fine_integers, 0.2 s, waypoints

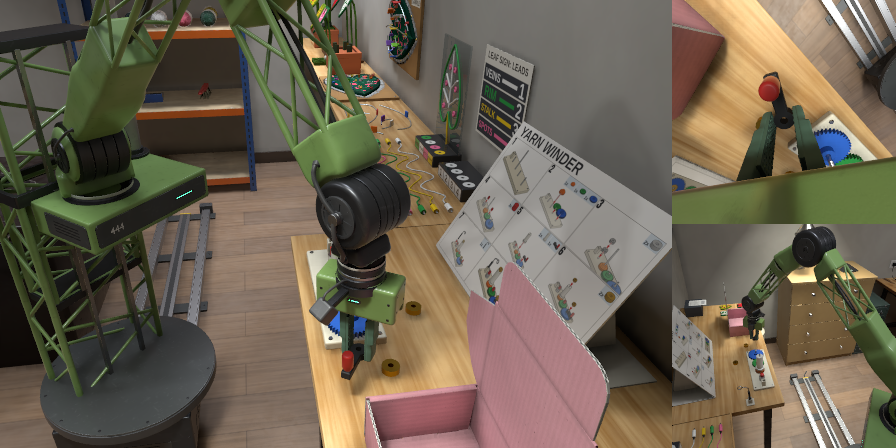R 859 -183 45, 0 0 -100, -99 -13 0, 23. Base. Camera 1128 -697 580, -45 75 -48, 86 51 0
85929,-18271,4455,23637,-20663,39,2282,0,0,0

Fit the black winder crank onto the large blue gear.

84427,-16009,5851,25152,-18708,20,1398,0,-3,1
